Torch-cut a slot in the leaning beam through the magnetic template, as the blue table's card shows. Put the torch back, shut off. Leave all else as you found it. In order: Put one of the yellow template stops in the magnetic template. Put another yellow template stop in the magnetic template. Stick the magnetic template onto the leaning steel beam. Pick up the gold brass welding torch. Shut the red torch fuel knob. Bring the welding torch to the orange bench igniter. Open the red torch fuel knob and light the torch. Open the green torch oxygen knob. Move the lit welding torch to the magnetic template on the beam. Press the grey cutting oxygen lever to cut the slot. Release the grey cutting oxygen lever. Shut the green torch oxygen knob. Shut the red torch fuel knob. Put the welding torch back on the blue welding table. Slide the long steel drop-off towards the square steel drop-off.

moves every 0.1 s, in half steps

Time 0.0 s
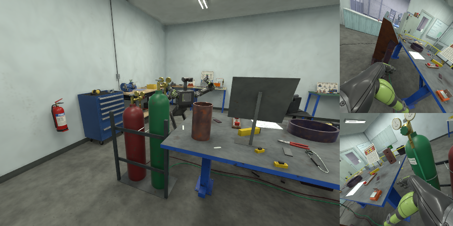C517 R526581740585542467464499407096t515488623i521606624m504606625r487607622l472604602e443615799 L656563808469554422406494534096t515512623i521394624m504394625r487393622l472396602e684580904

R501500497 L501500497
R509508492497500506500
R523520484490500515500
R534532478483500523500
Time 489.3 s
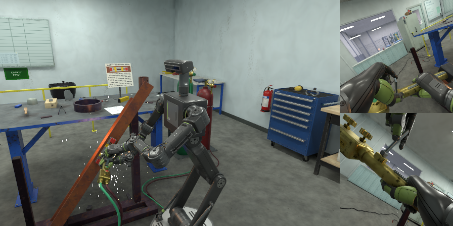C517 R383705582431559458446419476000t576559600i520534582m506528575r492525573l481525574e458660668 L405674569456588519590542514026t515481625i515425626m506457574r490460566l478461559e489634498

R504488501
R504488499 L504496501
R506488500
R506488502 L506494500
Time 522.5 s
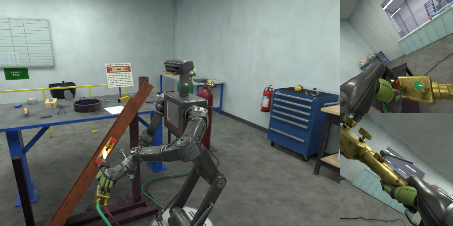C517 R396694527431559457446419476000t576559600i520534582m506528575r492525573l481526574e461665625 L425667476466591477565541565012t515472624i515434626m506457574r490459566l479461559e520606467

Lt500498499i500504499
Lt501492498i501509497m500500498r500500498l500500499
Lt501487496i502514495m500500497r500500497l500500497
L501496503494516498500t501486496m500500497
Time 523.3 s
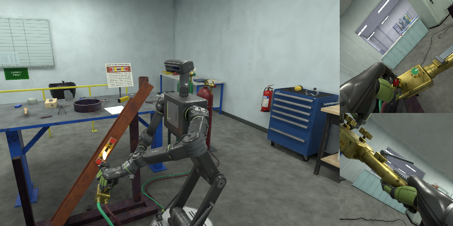C517 R396694527432559456446419477000t576559599i520534582m506528575r492525573l481526574e461665625 L424668475466591477590539521004t516467623i516440624m506456569r490459561l479460555e527600464

L501494509469584481500i502514495m500500497l500500498
L501496509469586481500t500485495i502515495m500500497r500499497l500500498
L499494508470584481500m500500497l500500498
L500490506472578484500e436418531
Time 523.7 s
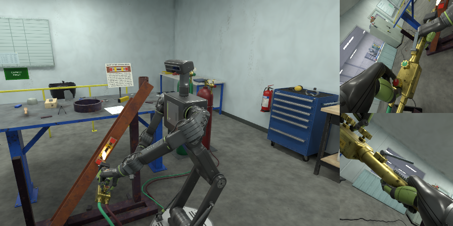C517 R396694527432558456446419476000t576559600i520534582m506528575r492525573l481526574e461665626 L424668476465591477584520449004t517467623i516440624m506456565r491459558l479460552e523585466

L502490505476566485500m500499498r499499498l500499498e449456525
L506496506476560485500e462486517
R504492501496502492500 L507498505483546488500e471502511
L505498504492524493500e483504507
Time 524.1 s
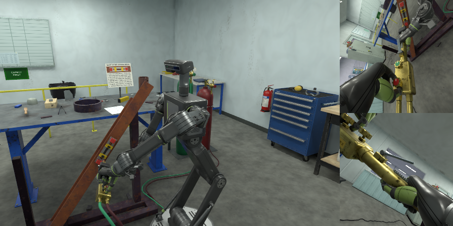C517 R396694527432558455446419477000t576559600i520534582m506528575r492525573l481526574e461665625 L424667476466591477561503421004t517466623i516440624m506455563r490458556l478459551e515578470

hold
R501488504
L502494505
Lt499492498i502509497r500499500
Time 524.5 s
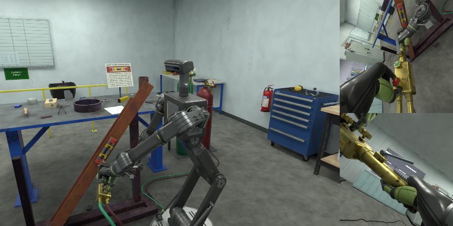C517 R396694527432558456447419476000t576559600i520534582m506528575r492525573l481526574e461665625 L425668476466591478558502419004t517466623i516440624m506455563r490458556l478459551e514578470

Lt500499500i500501500r500500499
Lt500502500i500498500r500501500
Lt500504500i500496500r500501500
Lt500510500i500491500m500500502r500501502l500501501
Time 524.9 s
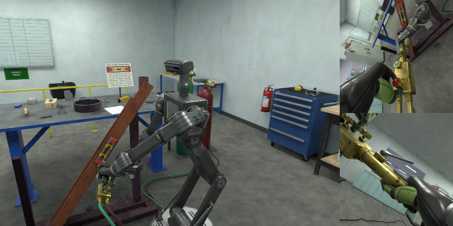C517 R396694527432558456447419476000t576559600i520534582m506528575r492525573l481526574e461665625 L425668476466591478558502419009t517469623i515436625m506455563r490459556l478459551e514578470

Lt499513501i500488500r500501506l501503503
Lt498510501i499488500m500502507r500500505l500502505
Lt498505501i500495500m500502508r500500504
Lm500501507r500500502l500500503
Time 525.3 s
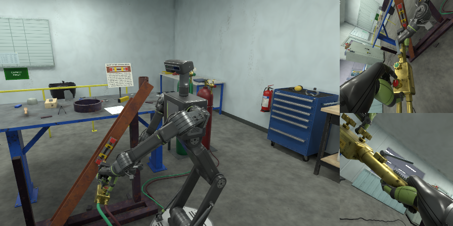C517 R396694527431558457446419476000t576559600i520534582m506528575r492525573l481526574e461665625 L425667476466591478558502419025t516481624i515424625m506457571r490459561l478461555e514578470

Li500502500m500499504r500500502l500499503
Lr500500502
Lr500500502l501500502
L506486506m500500501r500500502
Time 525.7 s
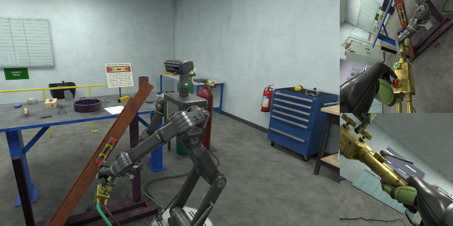C517 R396694527431559457446419476000t576559600i520534582m506528575r492525573l481526574e461665625 L425667476466591478558502419025t515481624i515426625m507456574r490459564l479461558e514578470

L514464513499498502500r500500502l501500501e521488495
L519454513506494502500l500500501e533490490
L515460505516484501500e532504488
L509476499523476502500e528518486
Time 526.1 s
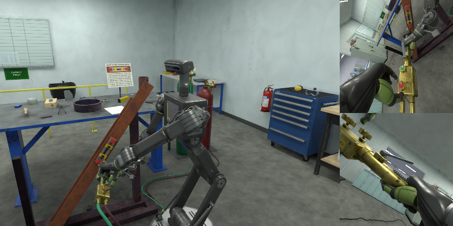C517 R396694527431559457446419476000t576558600i520534582m506528575r492525573l481526574e461665625 L427660477466592481563507423025t515481624i515426625m506456574r490459565l479461559e521576468

L506486496525474500500e526528486
L505492493527474501500e526534486
L503494492527474503500e524536487
L503496492527472503500e521538488
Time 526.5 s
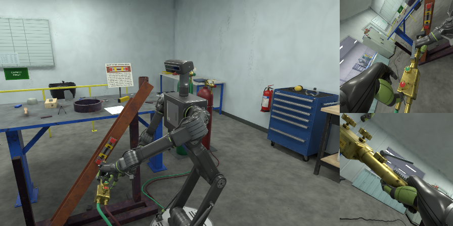C517 R396694527431559457446419476000t576558600i520534582m506528575r492525573l481526574e461665625 L428659476468594493577522440025t515481624i515426625m506456574r490459566l479461559e527582465

L505498493527472501500e520536490
L505498491525474500500
L503498491525474500500
L501500492527472501500
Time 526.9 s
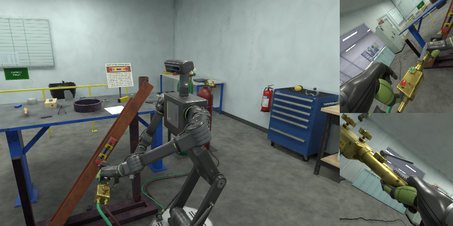C517 R396694527431559457446419476000t576558600i520534582m506528575r492525573l481526574e461665625 L428660474468594505587532462025t515481624i515426625m506456574r490459566l479461559e531588464

L501500492527472503500
L503500492525474502500
L505500493525474500500
L505500493525474500500
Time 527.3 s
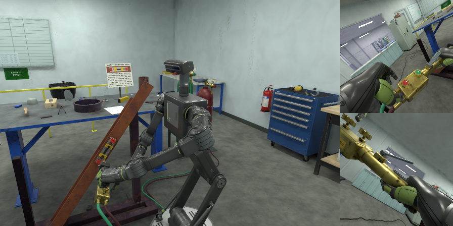C517 R396694527431559457446419476000t576558600i520534582m506528575r492525573l481526574e461665625 L428660472464592517592538487025t515481624i515426625m506456574r490459566l479461559e534592463

L505500493523476502500
L504500495520480503500
L503500497516484501500
L503498497515486501500
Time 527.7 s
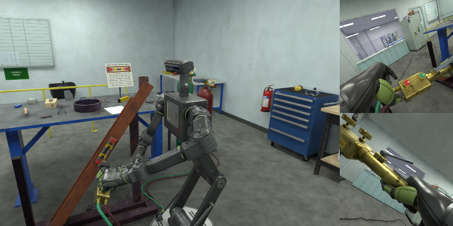C517 R396694527431559457446419476000t576559600i520534582m506528575r492525573l481526574e461665625 L428661470460588526592539510025t515481624i515426625m506456574r490459566l479461559e537595463

L503496499511488499500
L502498501506492500500
L501496503504496501500
hold
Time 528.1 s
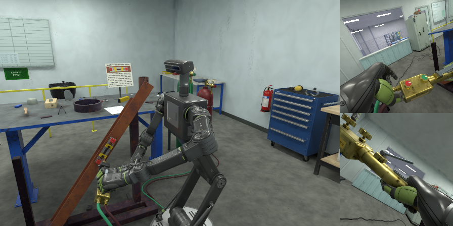C517 R396694527431559457446419476000t576559600i520534582m506528575r492525573l481526574e461665625 L428661469458586528591539517025t515481624i515426625m506456574r490459566l479461559e538597463

hold
hold
hold
hold
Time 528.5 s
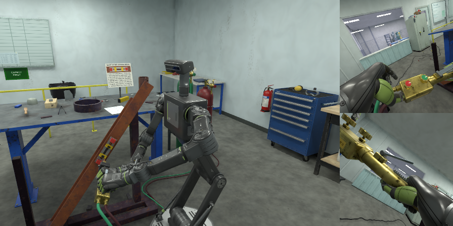C517 R396694527431559457446419476000t576558600i520534582m506528575r492525573l481526574e461665625 L428661469458586528591539517025t515481624i515426625m506456574r490459566l479461559e538597463

hold
hold
hold
hold
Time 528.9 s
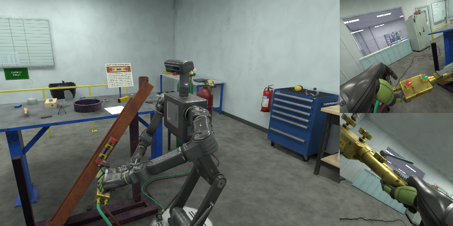C517 R396694527431559457446419476000t576559600i520534582m506528575r492525573l481526574e461665625 L428661469458586528591539517025t515481624i515426625m506456574r490459566l479461559e538597463

hold
hold
hold
hold
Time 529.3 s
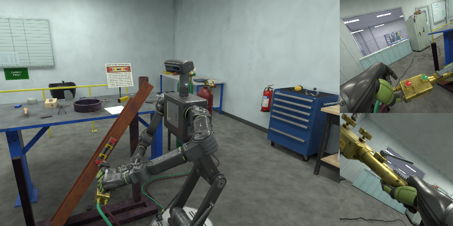C517 R396694527431559457446419476000t576559600i520534582m506528575r492525573l481526574e461665625 L428661469458586528591539517025t515481624i515426625m506456574r490459566l479461559e538597463

hold
hold
hold
hold
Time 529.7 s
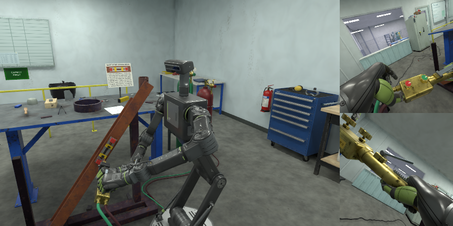C517 R396694527431559457446419476000t576558600i520534582m506528575r492525573l481526574e461665625 L428661469458586528591539517025t515481624i515426625m506456574r490459566l479461559e538597463

hold
hold
hold
hold
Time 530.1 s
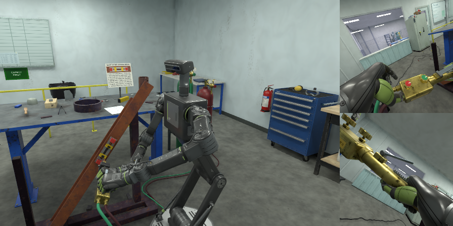C517 R396694527431559457446419476000t576558600i520534582m506528575r492525573l481526574e461665625 L428661469458586528591539517025t515481624i515426625m506456574r490459566l479461559e538597463

hold
hold
hold
hold
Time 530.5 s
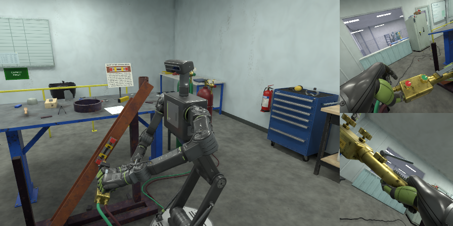C517 R396694527431559457446419476000t576559600i520534582m506528575r492525573l481526574e461665625 L428661469458586528591539517025t515481624i515426625m506456574r490459566l479461559e538597463

hold
hold
hold
hold
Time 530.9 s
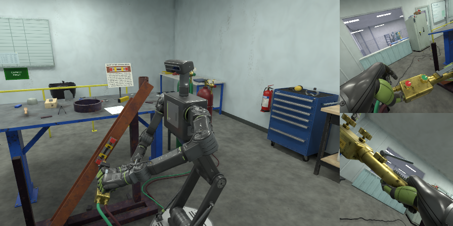C517 R396694527431559457446419476000t576558600i520534582m506528575r492525573l481526574e461665625 L428661469458586528591539517025t515481624i515426625m506456574r490459566l479461559e538597463

hold
hold
hold
hold
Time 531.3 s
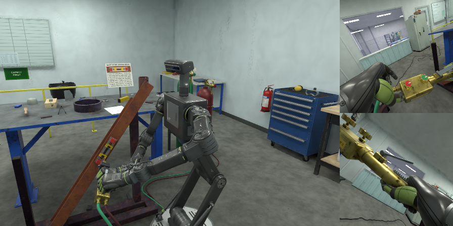C517 R396694527431559457446419476000t576559600i520534582m506528575r492525573l481526574e461665625 L428661469458586528591539517025t515481624i515426625m506456574r490459566l479461559e538597463

hold
hold
hold
hold
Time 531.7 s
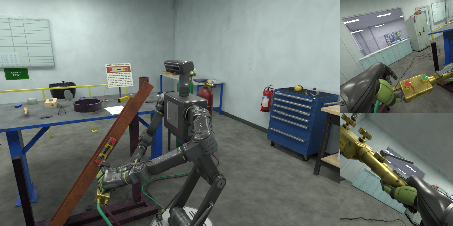C517 R396694527431559457446419476000t576559600i520534582m506528575r492525573l481526574e461665625 L428661469458586528591539517025t515481624i515426625m506456574r490459566l479461559e538597463

hold
hold
hold
hold
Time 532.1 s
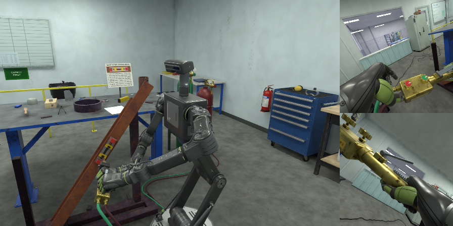C517 R396694527431559457446419476000t576558600i520534582m506528575r492525573l481526574e461665625 L428661469458586528591539517025t515481624i515426625m506456574r490459566l479461559e538597463

hold
hold
hold
hold
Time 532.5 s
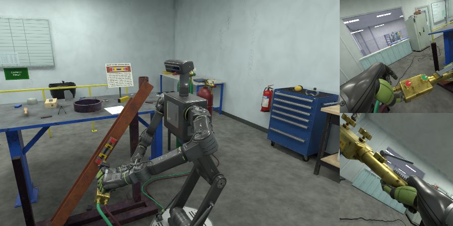C517 R396694527431559457446419476000t576559600i520534582m506528575r492525573l481526574e461665625 L428661469458586528591539517025t515481624i515426625m506456574r490459566l479461559e538597463

hold
hold
hold
hold
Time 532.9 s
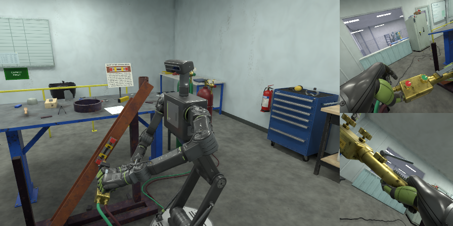C517 R396694527431559457446419476000t576558600i520534582m506528575r492525573l481526574e461665625 L428661469458586528591539517025t515481624i515426625m506456574r490459566l479461559e538597463

hold
hold
hold
hold
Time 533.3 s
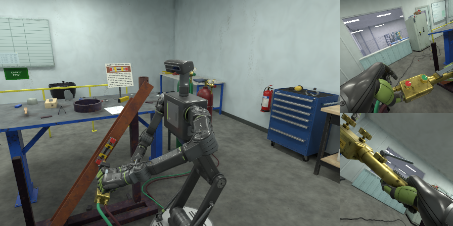C517 R396694527431559457446419476000t576559600i520534582m506528575r492525573l481526574e461665625 L428661469458586528591539517025t515481624i515426625m506456574r490459566l479461559e538597463

hold
hold
hold
hold
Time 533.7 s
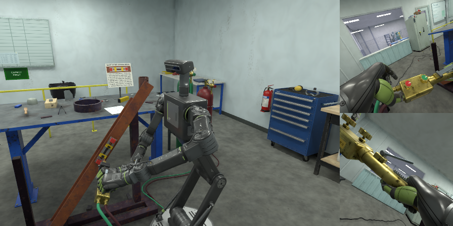C517 R396694527431559457446419476000t576559600i520534582m506528575r492525573l481526574e461665625 L428661469458586528591539517025t515481624i515426625m506456574r490459566l479461559e538597463

hold
hold
Lt500508500i500492500
Lt500520500i500480500
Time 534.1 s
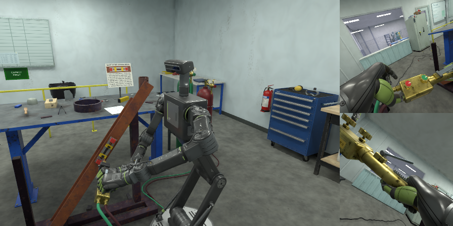C517 R396694527431559457446419476000t576559600i520534582m506528574r492525573l481526574e461665625 L428661469458586528591539517030t515484624i515422625m506456574r490459566l479461559e538597463

Lt500520500i500480500
Li500487500
hold
hold
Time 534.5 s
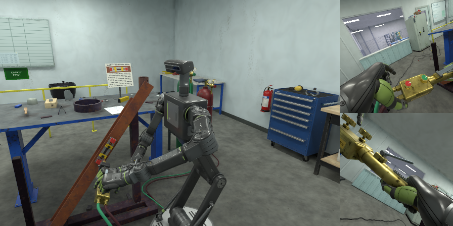C517 R396694527431559457446419476000t576559600i520534582m506528574r492525573l481526574e461665625 L428661469458586528591539517056t515501624i515405625m506456574r490459566l479461559e538597463

hold
hold
hold
hold
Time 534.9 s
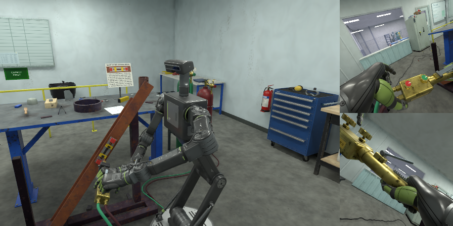C517 R396694527431559457446419476000t576559600i520534582m506528574r492525573l481526574e461665625 L428661469458586528591539517056t515502624i515405625m506456574r490459566l479461559e538597463

hold
hold
hold
hold
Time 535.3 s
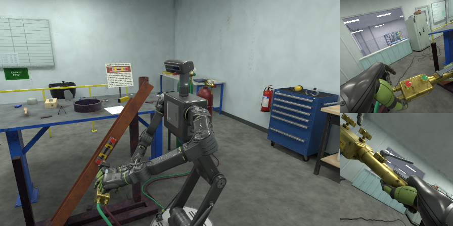C517 R396694527431559457446419476000t576559600i520534582m506528574r492525573l481526574e461665625 L428661469458586528591539517056t515502624i515405625m506456574r490459566l479461559e538597463

L502498505
L499508508
L498518512497500501500
L497524516
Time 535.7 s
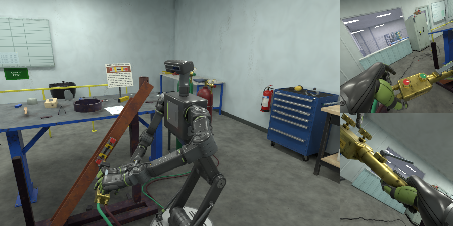C517 R396694527431559457446419476000t576559600i520534582m506528574r492525573l481526574e461665625 L427665471458586527591539516056t515502624i515405625m506456574r490459566l479461559e538599463

L495524515497498501500
L493522514
L491522514
L491524514
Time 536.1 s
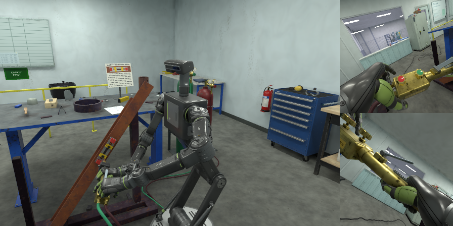C517 R396694527431559457446419476000t576559600i520534582m506528574r492525573l481526574e461665625 L425671473457587526590540516056t515502624i515405625m506456574r490459566l479461559e536605463

L490524511
L490520509
L492516510
L497506508
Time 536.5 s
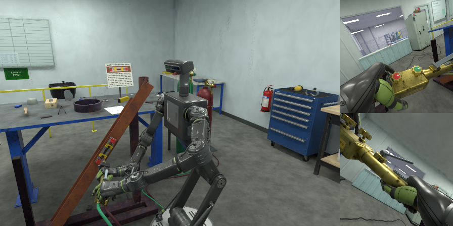C517 R396694527431559457446419476000t576558600i520534582m506528574r492525573l481526574e461665625 L423676474457587526590540517056t515502624i515405625m506456574r490459566l479461559e533610464

hold
hold
hold
Lt500495500i500506500
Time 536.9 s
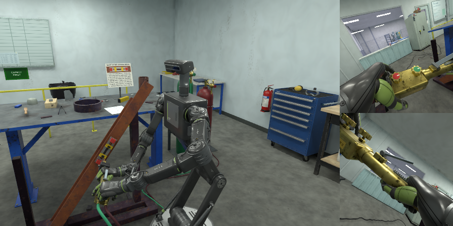C517 R396694527431559457446419476000t576558600i520534582m506528574r492525573l481526574e461665625 L423676474457586526590540517056t515502624i515405625m506456574r490459566l479461559e533610464

hold
Lt500495500
Lt500495500i500506500
Lt500495500i500506500
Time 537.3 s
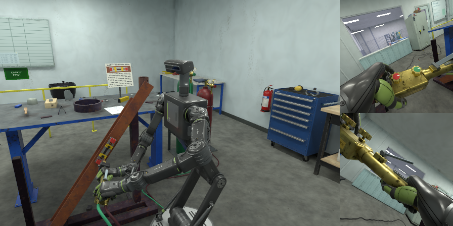C517 R396694527431559457446419476000t576558600i520534582m506528574r492525573l481526574e461665625 L423676474457586526590540517046t515495624i515411625m507456574r490459566l479461559e533610464

Lt500495500i500501500
Lt500496500
Lt500496500
Lt500496500
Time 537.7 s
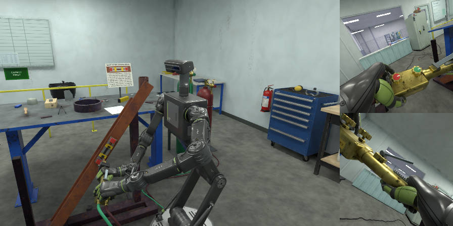C517 R396694527431559457446419476000t576558600i520534582m506528574r492525573l481526574e461665625 L423676474457586526590540517042t515491624i515411625m506456574r490459566l479461559e533610464

hold
Lt500494500i501510501m500500499
Lt501480498i502524499m500500497r500500498l500500498
Lt502467493i503536494r500500497l501500497
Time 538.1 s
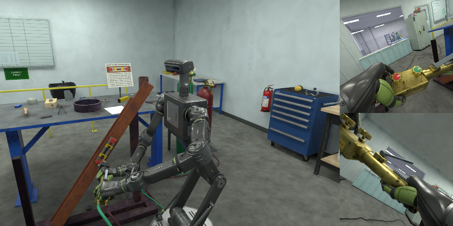C517 R396694527431559457446419476000t576558600i520534582m506528574r492525573l481526574e461665625 L423676474457586526590540517040t515489624i515413626m507456573r490459565l478461559e533610464

Lt502464492i503537493m500500497
L502498505t502464491i503537492m500500497r500500497l501499497
Lt503464491m500500497r500500497
Lm500500497l500500498
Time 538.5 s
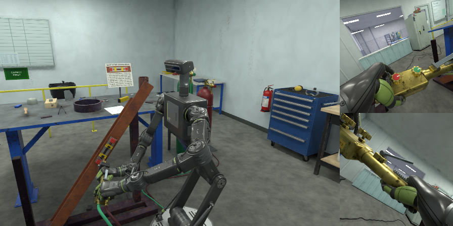C517 R396694527431559457446419476000t576558600i520534582m506528574r492525573l481526574e461665625 L423676475457586526590540516038t515488624i514414625m507456569r490459561l479460555e533610464

Lm500500497r500500497l500500498
hold
R503482503 L501490504m500500497r500499497l500499498
R496458505 L496468505499498502500
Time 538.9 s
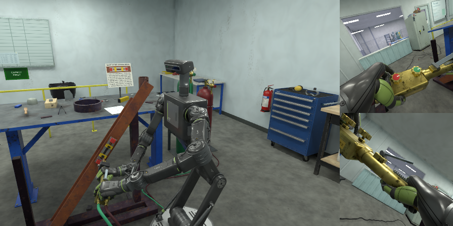C517 R396693527431559457446419475000t576558600i520534582m506528574r492525573l481526574e461665625 L423675475457586526590540516038t515488624i514414625m507456566r490459558l479460553e533610464

R487430506493500495500 L491442507501498504500m500500497l500499498
R482408509492498497500 L488424511501498504500m500499498r499499499
R480402510492498497500 L487416513501498504500
R478396509494498498500 L486410510502496507500
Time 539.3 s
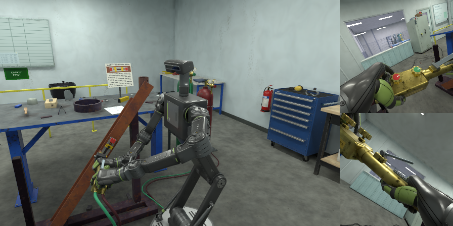C517 R390676528430556456450417474000t576558600i520534582m506528574r492525573l481526574e457664629 L419659476453585526588543518039t515488624i514414625m507455563r490458557l478459551e533600463

R480394508 L488410511m500500499r500499499l500499499
R480394508492500497500e463476504 L486410510502498505500
R478392507494500498500e456470504 L486408510502498507500
R478394509494498498500e460470501 L488412511500496506500
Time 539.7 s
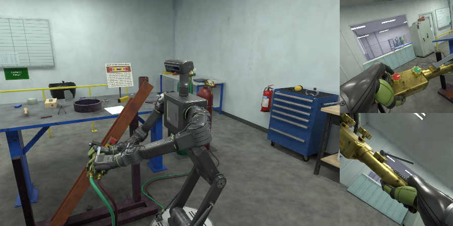C517 R385656529429554455454416472000t576558600i520534582m506528574r492525573l481526574e450660631 L415640477449582526586547520039t515488624i514414625m507455563r490457556l478458551e532588464

R478390509494498498500 L485408512500496506500
R480390510494500498500 L485408512502498507500
R480392510494500498500 L485410512502498505500
R480392510494500498500e455454495 L485410512502498505500
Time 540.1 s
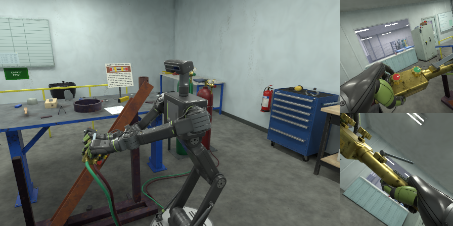C517 R379635530427551454458414471000t576558600i520534582m506528574r492525573l481526574e442653632 L411622479445580526584550523039t515489624i514415625m507455563r490457556l478458551e531575466

R480392510494500498500 L485408512500498506500
R480390510494500498500 L485408512500496506500
R478390509 L487404513502496507500
R480390510492500497500e460440493 L487406513502498507500
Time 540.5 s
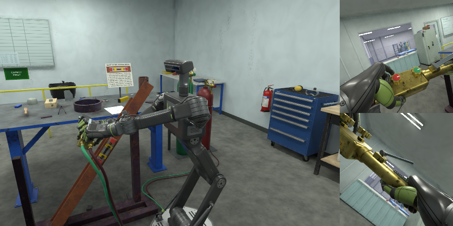C517 R374615531426549453462413469000t576558600i520534582m506528574r492525573l481526574e433642631 L407603481441576526580554525039t515490624i513415625m507455563r490457556l478458551e530563471

R480392510494500498500e460436494 L487410513500498506500
R479390512494502498500 L485410512500498506500
R479394512495502496500 L487410513501496504500
R479390512493500495500 L487406514502496507500e484458533
